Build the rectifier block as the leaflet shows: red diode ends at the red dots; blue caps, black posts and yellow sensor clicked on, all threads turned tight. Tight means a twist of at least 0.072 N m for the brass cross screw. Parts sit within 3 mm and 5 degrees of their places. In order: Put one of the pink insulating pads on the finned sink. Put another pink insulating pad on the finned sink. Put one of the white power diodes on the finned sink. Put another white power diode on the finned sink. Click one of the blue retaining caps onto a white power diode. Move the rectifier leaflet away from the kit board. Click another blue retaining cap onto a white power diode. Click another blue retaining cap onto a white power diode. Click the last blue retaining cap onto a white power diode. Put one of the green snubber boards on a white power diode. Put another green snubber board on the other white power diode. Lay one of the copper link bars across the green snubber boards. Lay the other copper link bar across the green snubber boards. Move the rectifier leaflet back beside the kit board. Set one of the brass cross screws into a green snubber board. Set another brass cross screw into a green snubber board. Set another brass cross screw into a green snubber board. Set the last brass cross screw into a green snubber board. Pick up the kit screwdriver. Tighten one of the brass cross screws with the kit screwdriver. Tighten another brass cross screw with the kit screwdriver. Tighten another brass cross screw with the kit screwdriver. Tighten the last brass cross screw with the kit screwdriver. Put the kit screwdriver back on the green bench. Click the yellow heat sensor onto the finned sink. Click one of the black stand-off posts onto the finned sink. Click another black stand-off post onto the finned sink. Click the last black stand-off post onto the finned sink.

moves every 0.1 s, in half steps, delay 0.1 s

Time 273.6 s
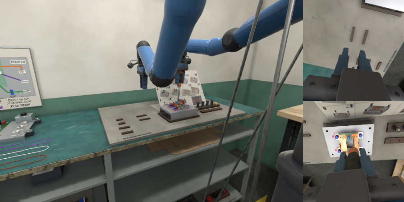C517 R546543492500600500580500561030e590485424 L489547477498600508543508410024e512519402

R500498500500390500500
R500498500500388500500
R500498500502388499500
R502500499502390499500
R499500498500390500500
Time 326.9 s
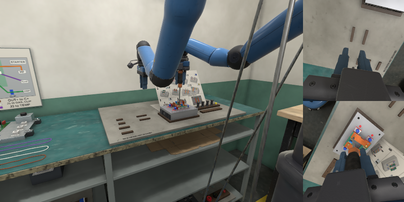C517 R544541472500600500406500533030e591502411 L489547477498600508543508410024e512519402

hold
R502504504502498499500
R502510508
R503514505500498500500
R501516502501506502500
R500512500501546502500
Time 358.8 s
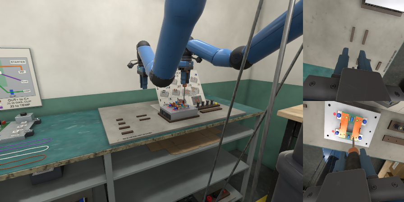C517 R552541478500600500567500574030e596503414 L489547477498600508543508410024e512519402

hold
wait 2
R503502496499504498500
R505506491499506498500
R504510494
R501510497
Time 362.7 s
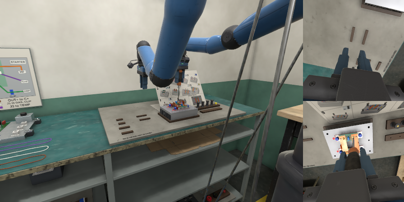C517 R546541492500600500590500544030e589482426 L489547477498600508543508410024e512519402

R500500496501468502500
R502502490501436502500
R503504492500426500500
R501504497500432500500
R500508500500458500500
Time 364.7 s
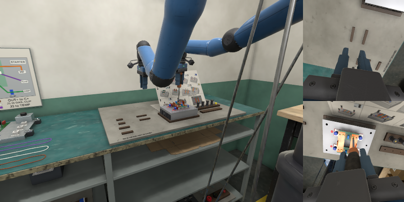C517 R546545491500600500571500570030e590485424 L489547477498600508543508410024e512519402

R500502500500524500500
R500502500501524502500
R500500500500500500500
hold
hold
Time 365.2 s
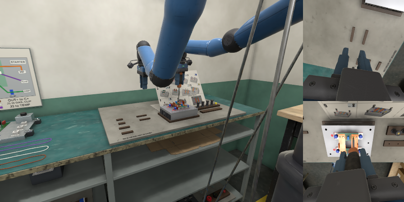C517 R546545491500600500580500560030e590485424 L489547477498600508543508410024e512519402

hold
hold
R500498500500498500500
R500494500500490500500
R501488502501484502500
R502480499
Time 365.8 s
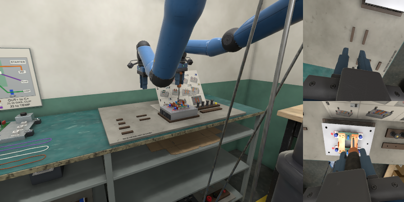C517 R546544491500600500576500565030e590485424 L489547477498600508543508410024e512519402

R501478497
R491480495499502498500
R481482493499504498500
R469490490500504500500
R461496488
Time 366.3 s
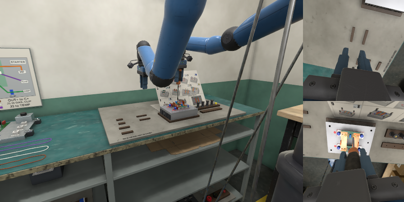C517 R544539491500600500576500566030e589483424 L489547477498600508543508410024e512519402

R467498487500502500500
R476500491500504500500
R488508494
R497512499501504502500
R502510499
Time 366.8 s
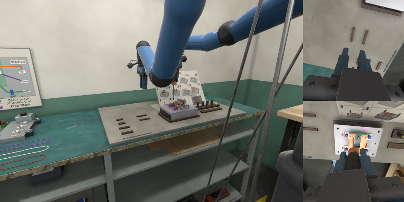C517 R537540488500600500577500564030e584478424 L489547477498600508543508410024e512519402

hold
hold
hold
hold
R500498500
R499498503
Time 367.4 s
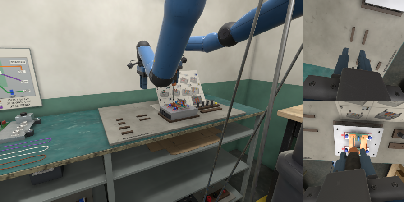C517 R537541488500600500578500563030e585479424 L489547477498600508543508410024e512519402

hold
hold
hold
R504506494
R506510490499502498500
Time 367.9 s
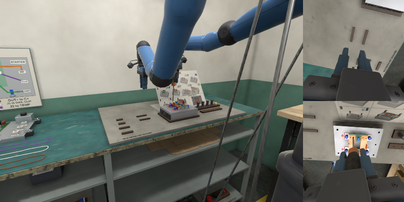C517 R537541489500600501578500563030e584478424 L489547477498600508543508410024e512519402

R506512493
R501510497
R500510500
R500508500500502500500
R500504500500510500500
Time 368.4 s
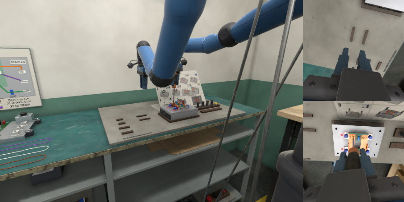C517 R538545488501600500579500562030e585480424 L489547477498600508543508410024e512519402

R500504500500518500500
R500504500500522500500
R502504499500522500500
R502504499500524500500
R500504500500524500500
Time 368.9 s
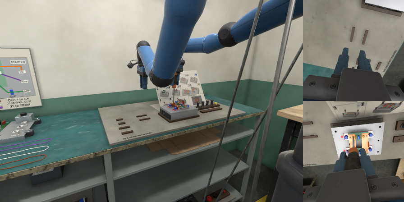C517 R538545488500600500588500547030e585479424 L489547477498600508543508410024e512519402

R500504500500522500500
R500504500500524500500
R500504500500526500500
R500504500500524500500
R502504499501524502500
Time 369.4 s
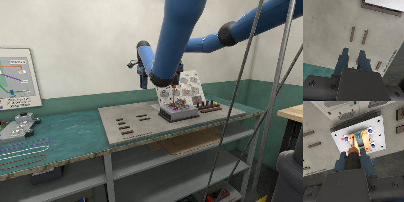C517 R537545488501600500596499527030e585479424 L489547477498600508543508410024e512519402

R502504499501526502500
R500504500500526500500
R500504500500524500500
R500504500500524500500
R500504500500524500500
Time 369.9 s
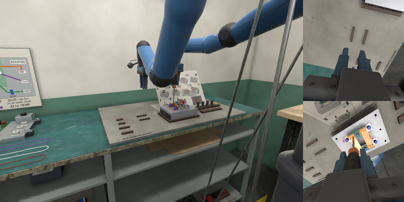C517 R538545487500600500600500506030e585480423 L489547477498600508543508410024e512519402

R500500500500496500500
hold
hold
hold
hold
R500494500500492500500
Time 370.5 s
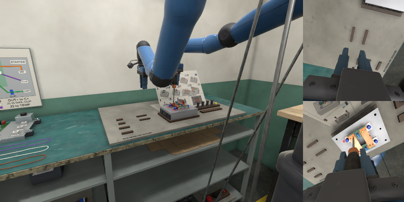C517 R538545488500600500600500506030e585480423 L489547477498600508543508410024e512519402

R500488500500484500500
R500480500500486500500
R504478498499496503500 L503498501502500499506
R513484500500502518500 L520496504506506493500
R525496501498504532500 L535494508508512485500
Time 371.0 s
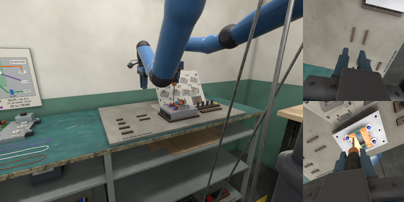C517 R538541488497600500599503514030e585481423 L490547478499600509542508410024e512519402

R534502502497506539500 L543492511509514482500
R548500504496506548500 L568488517511518477500
R566500504495508560500 L600484524510522469500
R566498504492508568500 L621478527504524463500
R550496503491508569500 L630474527497524461500
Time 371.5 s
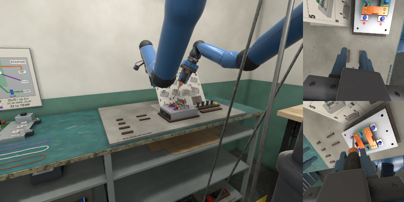C517 R551541488453588499588547507030e606505418 L509544482524596515528508404030e513520402

R529494502493506550500 L622476524493524461500
R512496501497502521500 L605478521493522461500
R498498501500500504500 L583480516499520461500
R495500498 L559484512505518460500
L536488505508514470500
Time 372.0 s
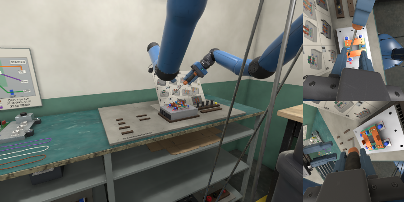C517 R556540489429571498571571502030e619512414 L538538488558581503508498400030e517514410

L514494502505506487500
hold
hold
hold
hold
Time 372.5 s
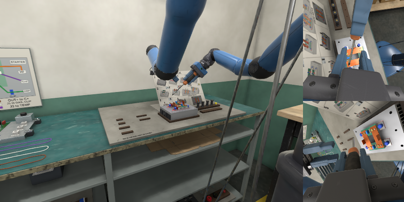C517 R556540489429571498571571502030e619513414 L541537488566575502503500400030e516513411

hold
L497498499
hold
L500500500
L500500500
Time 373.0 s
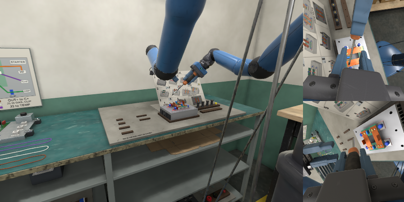C517 R556540489429571498571571502030e619513414 L541537488566575502503500400030e516513411

hold
L502500499
L509510500
L520522500
L533536500
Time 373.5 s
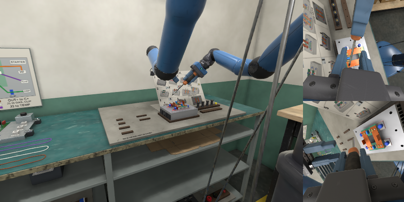C517 R556540489429571498571571502030e619513414 L542539489566575502503500400030e517513411

L542544500
L533536500
L520520500
L506508499
hold
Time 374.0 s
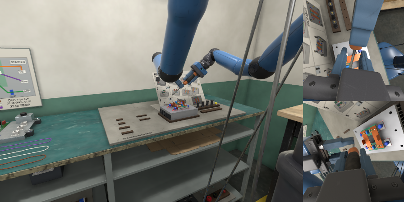C517 R556540489429571498571571502030e619513414 L550547489566575502503500400030e520515409

hold
L500498500500500500470
hold
hold
hold
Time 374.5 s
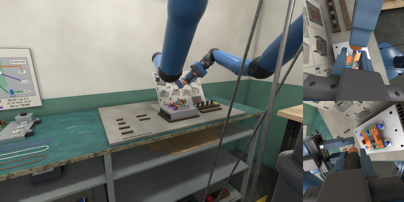C517 R556540489429571498571571502030e619513414 L550548489566575502503500400030e520515409

hold
hold
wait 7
L502498499
hold
hold
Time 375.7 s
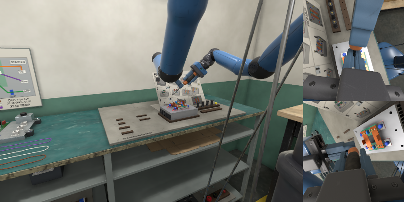C517 R556540489429571498571571502030e619513414 L550547489566575502503500400005e521515409

R500500500500500500518
hold
hold
hold
hold
R508492498
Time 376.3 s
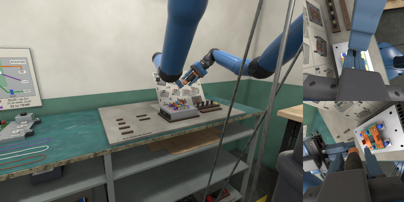C517 R556540489429571497571571502048e619512414 L550547489566575502503500400005e521515409

R520480500
R538460502
R559440503
R570430502
R573428501
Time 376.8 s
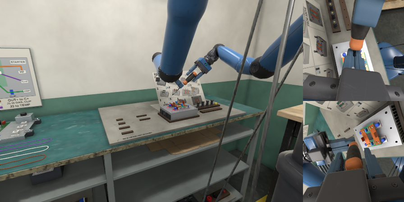C517 R564532489429571498571571502048e622512415 L550547489566575502503500400005e521515409

R559438494509506487500
R541454483527516467500
R528458471537522456500
R529452462541524452500
R528454467544526453500
